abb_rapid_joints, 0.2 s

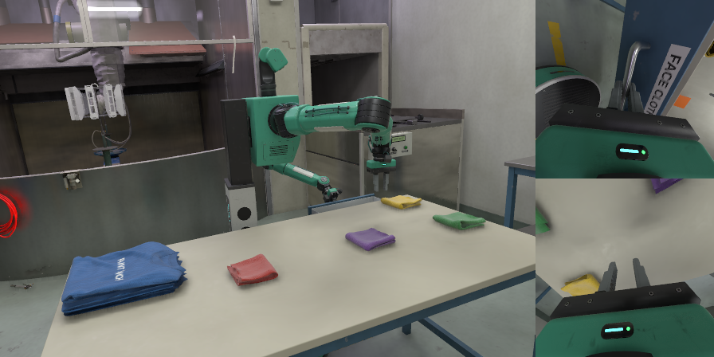R joints 103 67 -123 126 -98 70 -28, 440 -323 949, -1 1 -100, -100 6 1, 30. L joints 11 43 -47 91 100 -43 7, 449 150 700, 11 -81 -57, 8 -56 82, 12. Torso joints 701. Base. Camera -332 -1657 1383, 20 95 -23, 97 -22 -7
T_ROB_R: MoveAbsJ [102.7,66.6,-122.7,125.6,-98.1,69.9,-27.8], vmax, fine, tool0;
T_ROB_R: g_MoveTo 30.1;
T_ROB_L: MoveAbsJ [10.8,42.7,-47.3,90.8,99.6,-43.0,7.1], vmax, fine, tool0;
T_ROB_L: g_MoveTo 11.7;
Set_torso [700.9];
Set_base [0.0,0.0,0.0];

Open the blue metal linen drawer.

T_ROB_R: MoveAbsJ [102.7,66.6,-122.7,125.7,-98.1,69.9,-27.8], vmax, fine, tool0;
T_ROB_L: MoveAbsJ [10.0,44.0,-46.1,90.9,101.1,-43.7,5.5], vmax, fine, tool0;
T_ROB_L: g_MoveTo 0.4;
Set_base [0.1,-0.1,0.0];
